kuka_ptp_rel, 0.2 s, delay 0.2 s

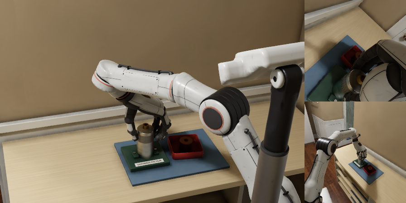R joints -37 35 69 -71 113 79, 626 263 117, 0 0 -100, 25 -97 0, 49, tips 21 32 176, 31 102 178, 5 102 177, -18 97 172, -39 100 156. Torso joints 426. Base. Camera -756 547 1095, 84 -19 -52, -20 -98 3

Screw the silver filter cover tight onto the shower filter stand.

PTP_REL {A1 -0.04, A2 -0.47, A3 0.77, A4 0.25, A5 -1.08, A6 0.16}
GRIP(52.8)
SET_thumb({thumb_x 1.1, thumb_y -2.6, thumb_z 0.3})
SET_index({index_x 0.1, index_y 1.4, index_z 0.2})
SET_middle({middle_x -0.9, middle_y 2.4, middle_z 0.1})
SET_ring({ring_x 0.0, ring_y 3.1, ring_z 0.0})
SET_little({little_x -0.1, little_y 3.2, little_z 0.0})
